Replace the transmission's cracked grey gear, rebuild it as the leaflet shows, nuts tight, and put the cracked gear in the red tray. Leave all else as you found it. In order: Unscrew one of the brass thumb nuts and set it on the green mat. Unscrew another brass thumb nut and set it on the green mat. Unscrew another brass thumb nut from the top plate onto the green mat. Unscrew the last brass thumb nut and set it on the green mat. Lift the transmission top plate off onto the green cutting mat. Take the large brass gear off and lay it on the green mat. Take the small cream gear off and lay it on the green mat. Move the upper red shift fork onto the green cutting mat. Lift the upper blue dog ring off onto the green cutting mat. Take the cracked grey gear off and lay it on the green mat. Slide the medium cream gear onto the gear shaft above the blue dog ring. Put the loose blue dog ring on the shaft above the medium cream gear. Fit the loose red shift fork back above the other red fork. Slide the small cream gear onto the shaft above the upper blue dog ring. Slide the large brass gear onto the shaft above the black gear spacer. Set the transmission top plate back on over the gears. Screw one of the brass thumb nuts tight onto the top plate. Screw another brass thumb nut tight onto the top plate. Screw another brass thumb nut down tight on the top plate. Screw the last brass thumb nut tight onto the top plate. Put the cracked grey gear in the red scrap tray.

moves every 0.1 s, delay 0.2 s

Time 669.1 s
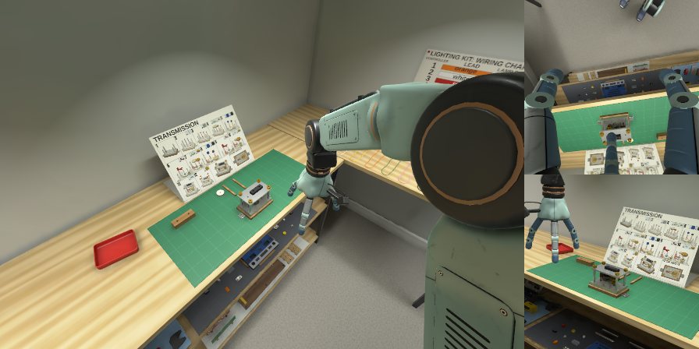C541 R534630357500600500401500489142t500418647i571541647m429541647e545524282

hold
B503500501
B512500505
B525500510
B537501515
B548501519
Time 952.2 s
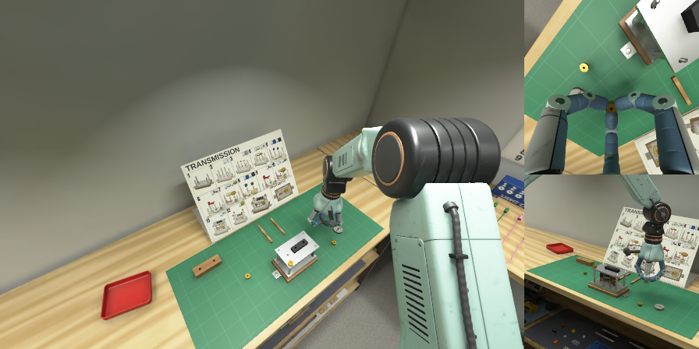C541 R551664371499600501413499549011t500487632i511507632m488507632e551545306

R477482483500445500500
R477486483500445500500
R479491484500445500500
R482497487500446500500
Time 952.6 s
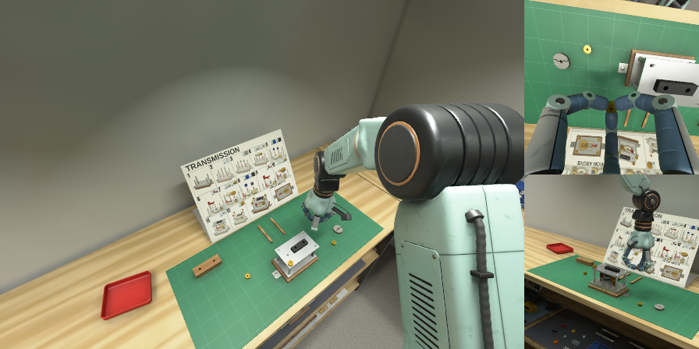C541 R542656364499600501405499469011t500487632i511507632m488507632e547537299

R485502489500447500500
R488505492500451500500
R493507494500458500500
R497509497500475500500
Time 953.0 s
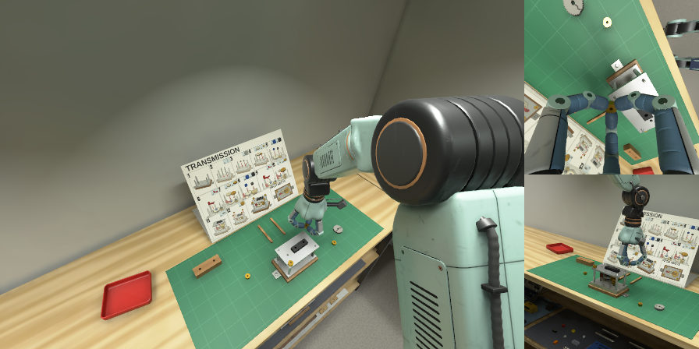C541 R535655358499600501457500410011t500487632i511507632m488507632e544533295

R499509499500491500500
R500506500t500504498i496496497m505496497
R500502500t500503498i497497498m504497498
hold
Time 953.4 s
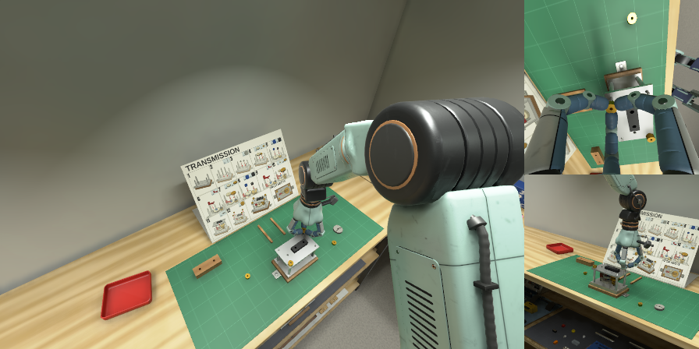C541 R533658357499600500487500401011t500487632i511507632m488507632e543534296

hold
hold
R500501500
R500502500
R500503500
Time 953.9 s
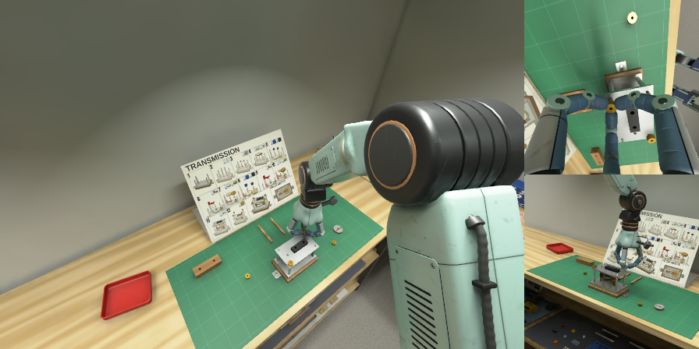C541 R533659357499600500487500401011t500486632i512506632m488507633e543535296

R500503500
R500502500
R500502500
R500503500
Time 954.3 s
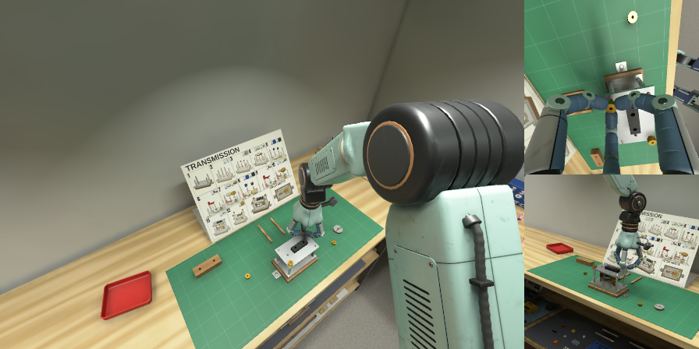C541 R533660357499600500487500401011t500486632i512506632m488507633e543535297

R500503500
R500502501t500504498m504496497
R500502501
hold
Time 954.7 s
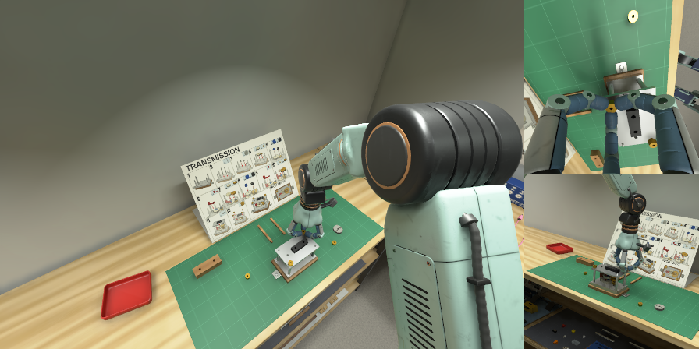C541 R533661357499600500487500401011t500486632i512507632m488507633e543536297

Rt500504498i495497497m505495496
R500500500i495496496
hold
Rt500505497
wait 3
Rt500502499i497498499m503497498
Rt500500501i499500500m501500500
Rt500498500i502501500m498501500
Rt500497500i503501500m497501500
hold
hold
Rt500499500m499501500
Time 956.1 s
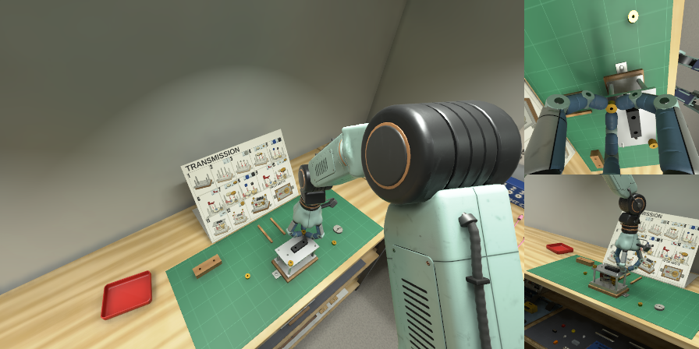C541 R533661357499600500487500401014t500485633i513507632m487507633e543536298

Ri500501500
R500498500
R500495500500498500500
R500495500501497500500t500505500i496498500m505498500
R500499500500497500500
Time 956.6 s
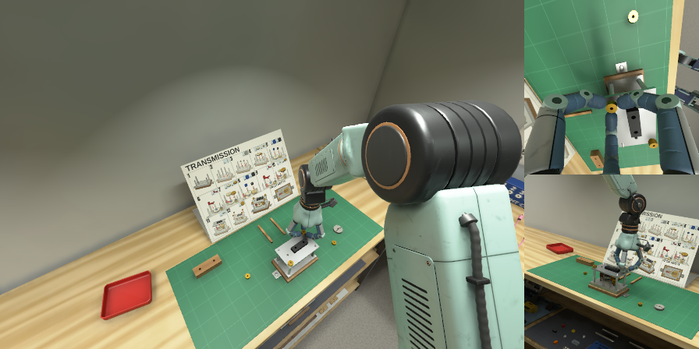C541 R533661357499600500487500401018t500483633i515508632m485508633e543536297

R500502500500497500500t500505500
Rt500499500
Rt500501499i497498499m503498498
Rt500503498i496497497m505497496
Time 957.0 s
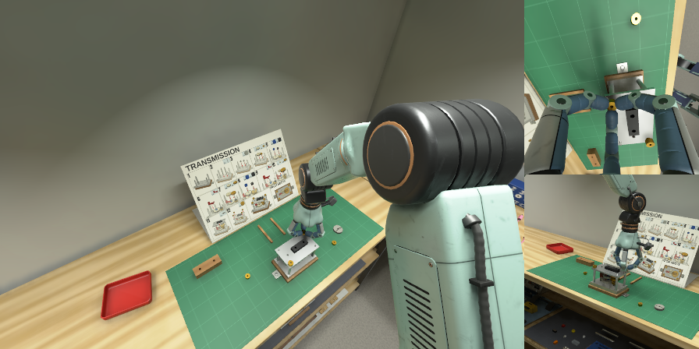C541 R533660357499600501492501400011t500487633i512507632m488507633e543535297

Rm504497497
R500501501500514500500
R500501500500537500500
R500501500499553500500
R500501500499560500500
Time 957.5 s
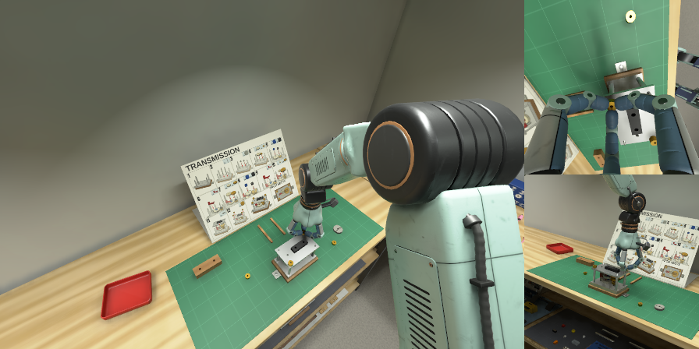C541 R533660357499600501477501403010t500487632i512507632m489507632e543535297

R500501500500561500500
R500501500500560500500
R500501500500559500500
R500501500500560500500
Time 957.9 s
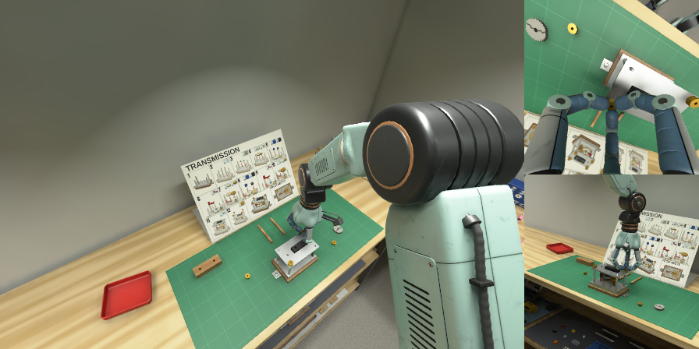C541 R533660357500600501410500456010t500487632i512506632m489507632e543535297

R500501500500560500500
R500501500500559501500
R500501500500558501500
R500501500500559500500
